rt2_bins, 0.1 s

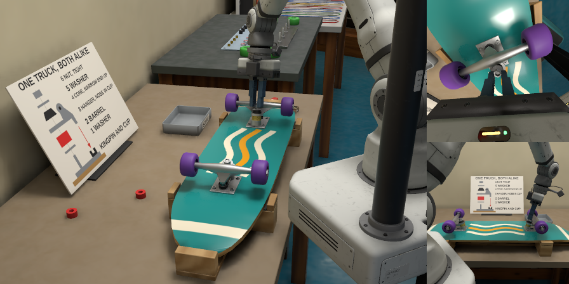R 559 59 960, -19 17 -97, -83 -55 7, 13. Base. Camera -651 718 1489, 83 -36 -43, -41 -91 -3

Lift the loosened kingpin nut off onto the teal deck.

0 127 128 128 135 120 170 235 128 128 128
